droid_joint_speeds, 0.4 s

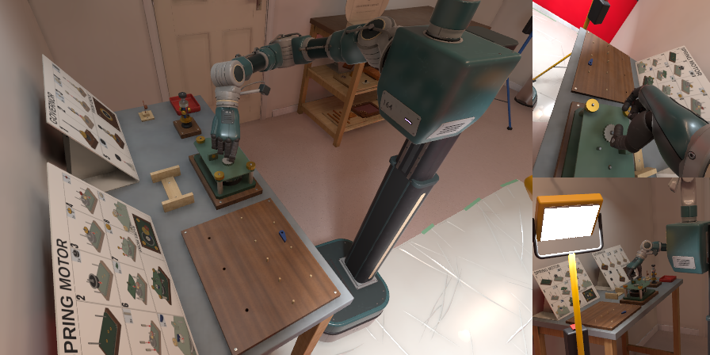R joints 43 60 -47 109 91 -63 -39, 481 -160 120, 6 2 -100, 28 96 4, 16, tips 17 24 106, 17 68 107, 6 43 74, -10 40 66, -22 39 60. Torso joints 769. Base. Camera 658 470 671, -30 -65 -70, -93 36 7

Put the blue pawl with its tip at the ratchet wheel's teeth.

[-0.25, 0.06, -0.02, 0.52, -0.92, 0.48, 1.19, 0.86, 0.001, 0.008, 0.000, -0.001, 0.000, 0.002, 0.000, 0.000, -0.002, 0.001, 0.000, 0.000, 0.002, 0.000, -0.001, 0.000, 0.000, 0.000, 0.000]
